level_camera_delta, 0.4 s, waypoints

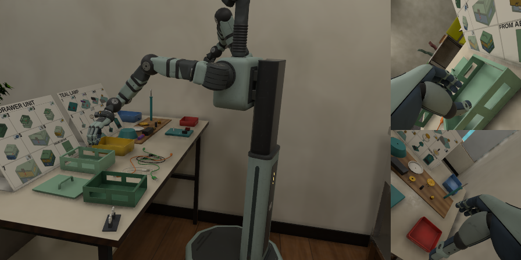R 26 224 1886, -1 100 1, -96 -1 29, 81, tips 13 -10 103, 18 89 104, 3 90 105, -11 90 102. L -420 432 1265, -9 95 -28, 30 30 91, 28, tips 13 -19 104, 18 -60 105, 4 -59 105, -10 -60 102. Base. Camera 1323, 1 27 96, 100 -4 0

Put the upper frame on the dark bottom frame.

R500500500500500500500 L502523507500500500501t500500500i500500500m500500500r500500500 B500500500
